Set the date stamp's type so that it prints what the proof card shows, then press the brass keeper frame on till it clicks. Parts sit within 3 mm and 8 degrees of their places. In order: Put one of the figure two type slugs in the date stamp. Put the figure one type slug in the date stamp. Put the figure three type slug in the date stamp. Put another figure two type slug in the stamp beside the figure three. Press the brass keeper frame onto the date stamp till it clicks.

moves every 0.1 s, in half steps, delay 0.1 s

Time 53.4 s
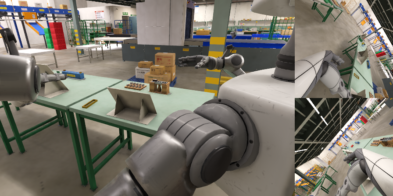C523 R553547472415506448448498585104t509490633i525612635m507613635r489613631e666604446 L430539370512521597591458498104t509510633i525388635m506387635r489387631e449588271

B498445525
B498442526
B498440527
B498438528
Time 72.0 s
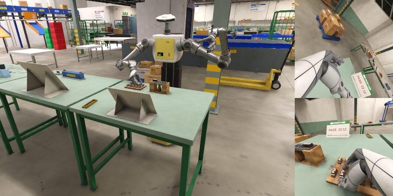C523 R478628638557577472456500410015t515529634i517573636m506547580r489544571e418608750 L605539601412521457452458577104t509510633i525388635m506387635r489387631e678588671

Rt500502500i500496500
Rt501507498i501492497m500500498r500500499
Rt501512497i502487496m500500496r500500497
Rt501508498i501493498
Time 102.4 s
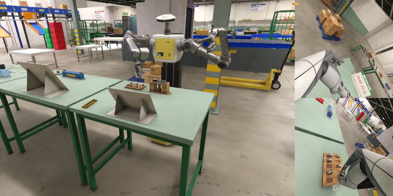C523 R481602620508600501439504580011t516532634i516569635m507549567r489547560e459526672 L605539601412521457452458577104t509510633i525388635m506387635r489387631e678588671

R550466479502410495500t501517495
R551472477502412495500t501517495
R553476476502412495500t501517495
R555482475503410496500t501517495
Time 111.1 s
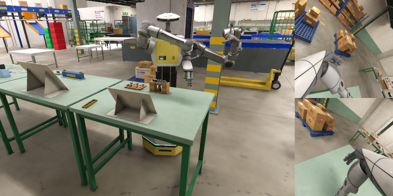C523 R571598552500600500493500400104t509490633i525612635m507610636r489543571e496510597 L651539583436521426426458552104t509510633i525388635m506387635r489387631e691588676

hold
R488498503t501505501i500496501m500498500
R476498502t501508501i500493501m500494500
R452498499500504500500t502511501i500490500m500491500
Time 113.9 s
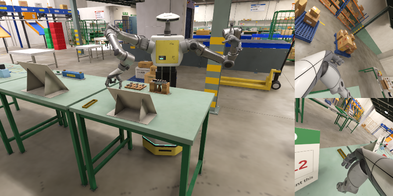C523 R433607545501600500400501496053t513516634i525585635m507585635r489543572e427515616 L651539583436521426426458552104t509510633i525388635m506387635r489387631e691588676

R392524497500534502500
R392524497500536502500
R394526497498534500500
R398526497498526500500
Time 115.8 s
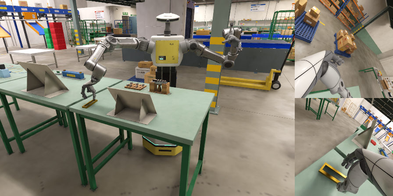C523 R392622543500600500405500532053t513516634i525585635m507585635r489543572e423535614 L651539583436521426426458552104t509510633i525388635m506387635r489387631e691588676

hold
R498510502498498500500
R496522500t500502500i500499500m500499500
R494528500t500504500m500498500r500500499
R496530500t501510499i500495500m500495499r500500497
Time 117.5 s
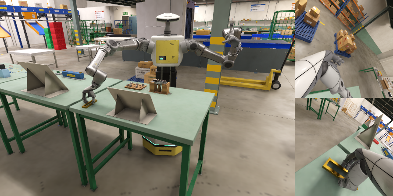C523 R391632542500600499405500531033t515528633i526577635m507577634r489544567e424542612 L651539583436521426426458552104t509510633i525388635m506387635r489387631e691588676

R502492502t502525492i498487497m499487496r500501497
R506482506t502525492r500501497
R521466513t502525492r500501497
R540454524500502498500t502525492
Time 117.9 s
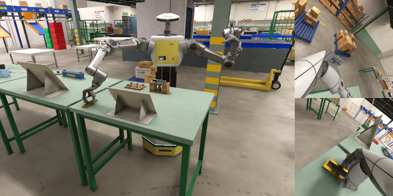C523 R392630543500600500405500531033t515528633i525577635m507576635r489545563e423538613 L651539583436521426426458552104t509510633i525388635m506387635r489387631e691588676

R564450532500512496500t502525492r500501498
R581452541500522496500t502525492e502452506
R589454544500532494500t502525492r500502499e506458502
R589456544499538492500t502525492e504468504
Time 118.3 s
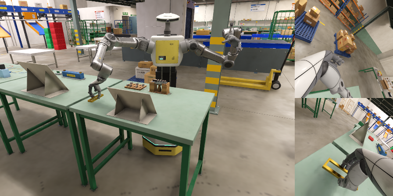C523 R407620550502600498409502541033t515528633i525577635m507576635r489546561e422527617 L651539583436521426426458552104t509510633i525388635m506387635r489387631e691588676

R589456544499542490500t502525492e502476504
R589456546499542490500t502525492e502478504
R589458546499542490500t502525492e501478508
R589458546497542490500t502525492e499480508
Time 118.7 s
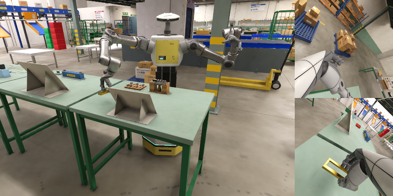C523 R426612559506600494425508566033t515528633i525577635m507576635r489547560e421521619 L651539583436521426426458552104t509510633i525388635m506387635r489387631e691588676

R589456546497542490500t502525492e497482510
R589456546497542490500t501525492e497482510
R591458546495542492500t501525492e499482508
R591462546495542492500t501525492e499482508
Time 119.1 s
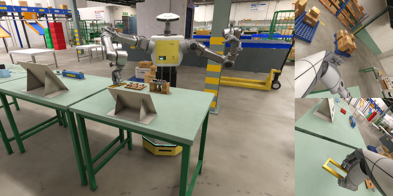C523 R445603568509599488450515585033t515528633i525577635m507576635r489547560e420516622 L651539583436521426426458552104t509510633i525388635m506387635r489387631e691588676

R593472548495542492500t501525492
R595482550493544492500t501525492
R597490550493542492500t501525492
R597492550494542494500t501525492
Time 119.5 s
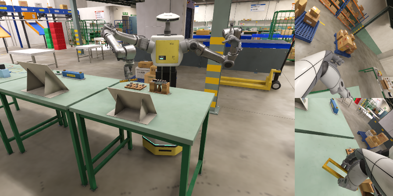C523 R465598578508598480479521595033t515528633i525577635m507576635r489547560e420514623 L651539583436521426426458552104t509510633i525388635m506387635r489387631e691588676

R597494550494542494500t501525492e513492491
R599494550494542494500t501525492e519486489
R599494550492542495500t501525492
R600494552492542497500t501525492
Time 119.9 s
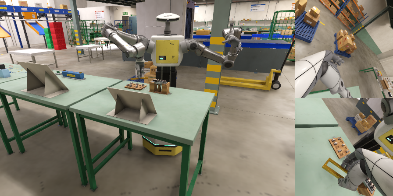C523 R486597588502596473509527596033t515528633i525577635m507576635r489547560e424511621 L651539583436521426426458552104t509510633i525388635m506387635r489387631e691588676

R600494552492542497500t501525492
R599494550492540497500t501525492
R595496546494534498500t501525492e554474468
R585498543496524498500t501525492e562476468
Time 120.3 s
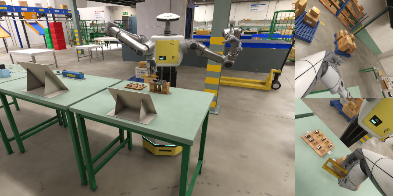C523 R507596598493594467537533587033t515528633i525577635m507576635r489547560e434506615 L651539583436521426426458552104t509510633i525388635m506387635r489387631e691588676

R566504534498514496500t501525492e550488473
R546510525500508496500t501525492
R525514516t501525492
R515514509t501525492
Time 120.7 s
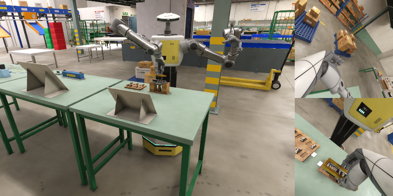C523 R520598604490594466545535582033t515528633i525577635m507576635r489547560e443504610 L651539583436521426426458552104t509510633i525388635m506387635r489387631e691588676

R506512506t501525492
R502508504t501525492
Rt501525492
R498500502t501525492
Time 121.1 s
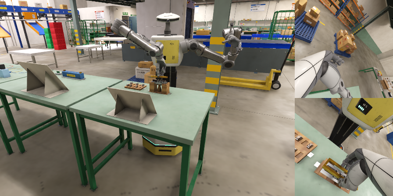C523 R522601604490594467546534582033t515528633i525577635m507576635r489547560e444505609 L651539583436521426426458552104t509510633i525388635m506387635r489387631e691588676

Rt500525492
Rt500525492
Rt500525492
Rt500525492
Rt500525492
Rt500525492
Rt500525492
Rt500525492
Rt500525492
Rt500525492
R496504502t500525492
R496512500t500525492
R496516500t500525492
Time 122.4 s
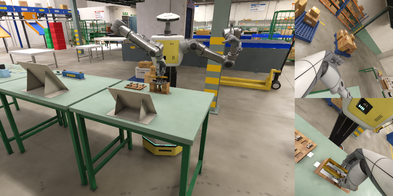C523 R521602604491594467546534582033t515528633i525577635m507576635r489547560e444506608 L651539583436521426426458552104t509510633i525388635m506387635r489387631e691588676

R498516500t500525492
R500512502t500525492
R504506502t500525492
R506502500500500504500t500525492
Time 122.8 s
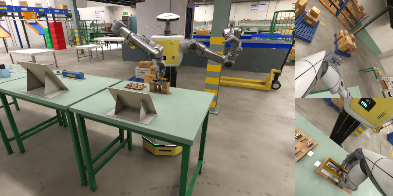C523 R521605604490594467546534582033t515528633i525576635m507576635r489547560e445508607 L651539583436521426426458552104t509510633i525388635m506387635r489387631e691588676

R504504498505500510500t500525492
R500504498505500512500t500525492
R496502494502500506500t500525492
R492502495504500500500t500525492
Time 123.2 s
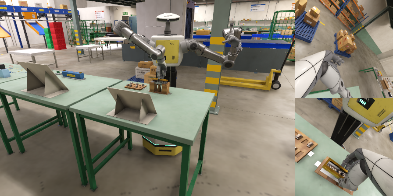C523 R522606603485594469543535583033t515528633i525577635m507576635r489547560e450508605 L651539583436521426426458552104t509510633i525388635m506387635r489387631e691588676

R490502497508500495500t500525492
R492502497514500493500t500525492
R493504492519500491500t499525492i499487497
R495504492523500486500t499525492
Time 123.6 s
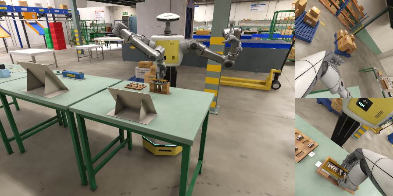C523 R521607602488597477544526586033t515528633i525577635m507577635r489547560e445514605 L651539583436521426426458552104t509510633i525388635m506387635r489387631e691588676

R495504492523500486500t499525492
R496504494523500488500t499525492
R496504496521500489500t499525492
R498502498515500491500t499525492
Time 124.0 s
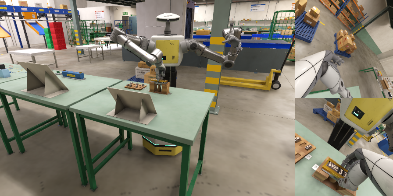C523 R521608601497600495546506589033t515528633i526576635m507577635r489547560e440524604 L651539583436521426426458552104t509510633i525388635m506387635r489387631e691588676

Rt499525492
Rt499525492
Rt499525492
Rt499525492
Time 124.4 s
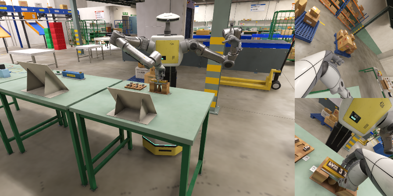C523 R521608601500600500546500589033t515528633i526576635m507577635r489547560e440525604 L651539583436521426426458552104t509510633i525388635m506387635r489387631e691588676

R496500502t499525492
R498502502t499525492
R498504502t499525492
R498504502t499525492
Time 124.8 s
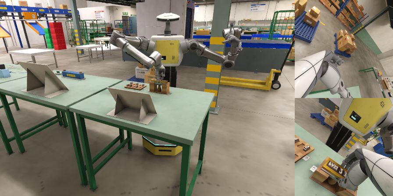C523 R521609601500600499546500589033t515528633i526576635m507577635r489547560e440525604 L651539583436521426426458552104t509510633i525388635m506387635r489387631e691588676

R498506502t499525492
R498506502t499525492
R496506502t499525492
R496506502t499525492
Rt499525492
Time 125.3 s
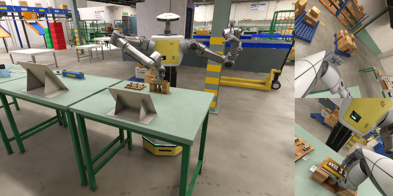C523 R521609601500600500546500589033t515528633i526576635m507576634r489547560e440526604 L651539583436521426426458552104t509510633i525388635m506387635r489387631e691588676

Rt499525492
Rt499525492
Rt499513497i499494499m500494499
R498500502t500500501i500499500m500499500
R498498502t500499500i500501500m500501500
hold
Rt500500499i500501500m500501500
Rt500499500i500501500m500501500
Rt499495500i500505500m500505500
Rt499492500i500507500m500507500r500498505
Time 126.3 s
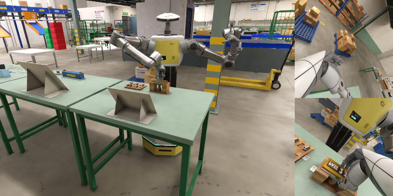C523 R521609601500600499546500589038t514525634i526579635m507579635r489547560e440526604 L651539583436521426426458552104t509510633i525388635m506387635r489387631e691588676

R498488502t499495500i500504500m500504500
R498472502t499495500i500504500m500504500r500499506
R496458504498500494500t499493500i500506500m500506500r500499506
R490450507493500486500t498490500i500510500m500509500
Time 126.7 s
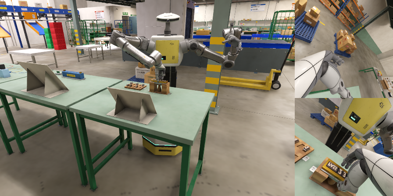C523 R521605601501600499546500589052t513518634i526586635m507586635r489545566e438523605 L651539583436521426426458552104t509510633i525388635m506387635r489387631e691588676

R483452509488500477500r500499503
R477462514486500471500i500503500r500499502
R475470514484500467500e424506557
R473474514482500465500t500499500
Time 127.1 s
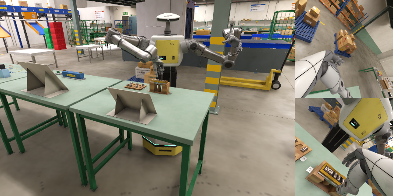C523 R519596603518598490546500589069t512509634i526594635m507594635r489543571e424522616 L651539583436521426426458552104t509510633i525388635m506387635r489387631e691588676

R473476516482500465500
R473476516484500465500
R473476516484500465500
R473476514482500465500
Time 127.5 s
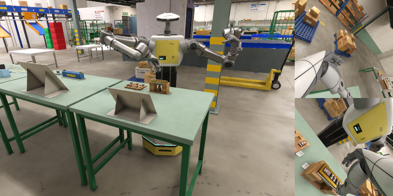C523 R514590605542588478546500589069t512508634i526594635m507594635r489543571e409527631 L651539583436521426426458552104t509510633i525388635m506387635r489387631e691588676

R473478516482500465500
R473478516484500465500
R475478514486500469500
R479480511489500479500
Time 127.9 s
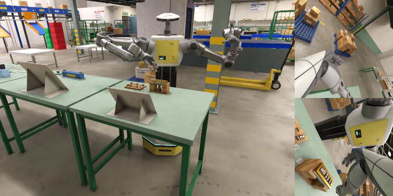C523 R510585607562571467546500589069t512508634i526594635m507594635r489543571e398532647 L651539583436521426426458552104t509510633i525388635m506387635r489387631e691588676

R487486509493500488500
R494492504
hold
hold
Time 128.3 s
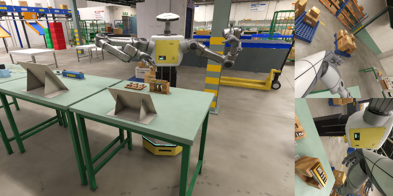C523 R507582608568564464546501589069t512508634i526594635m507594635r489543571e396532652 L651539583436521426426458552104t509510633i525388635m506387635r489387631e691588676

hold
hold
hold
hold
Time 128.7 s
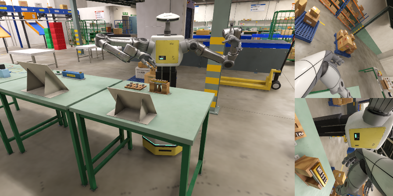C523 R507582608568565464546500589069t512508634i526594635m507594635r489543571e396532652 L651539583436521426426458552104t509510633i525388635m506387635r489387631e691588676

hold
hold
hold
hold
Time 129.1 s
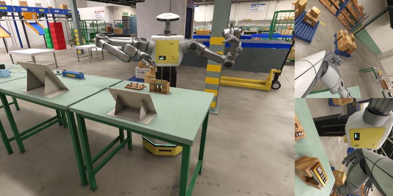C523 R508582608568565464546500589069t512508634i526594635m507594635r489543571e396532652 L651539583436521426426458552104t509510633i525388635m506387635r489387631e691588676

done
